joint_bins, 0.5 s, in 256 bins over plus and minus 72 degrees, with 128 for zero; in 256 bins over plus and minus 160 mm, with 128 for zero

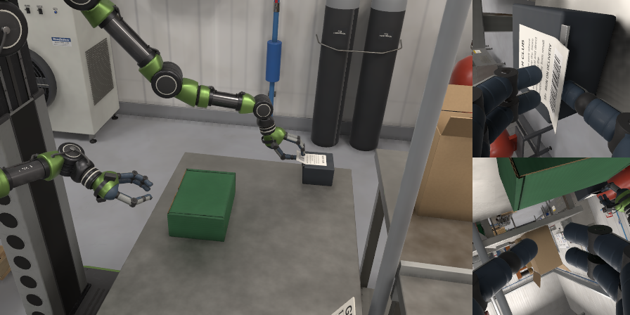R joints -64 -40 121 -63 -78 2, 339 -81 175, 82 43 -38, -34 90 29, 22, tips 0 -20 145, 12 19 146, -12 19 146. L joints 14 32 47 4 -63 -12, 769 359 93, 83 4 -56, -56 -3 -83, 13, tips 0 15 146, 12 -16 146, -12 -16 146. Torso joints 719. Base. Camera 775 -1082 943, -14 84 -52, 98 17 1

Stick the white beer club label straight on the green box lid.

128 128 128 128 128 128 45 128 128 128 128 128 128 128 128 128 128 128 129 128 128 128 0 128 122 128 128 132 128 128 133 128 128 128 128 128
